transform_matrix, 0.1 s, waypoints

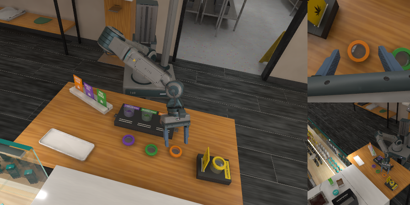R 658 122 61, 55 10 -83, 19 -98 1, 76. Camera 1151 -70 748, -72 11 -68, 5 99 10
matrix: 0.813 0.194 0.548 0.658 0.167 -0.981 0.100 0.122 0.557 0.010 -0.830 0.061; gripper: 0.076

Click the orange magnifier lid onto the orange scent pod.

matrix: 0.812 0.193 0.550 0.659 0.165 -0.981 0.101 0.121 0.559 0.009 -0.829 0.057
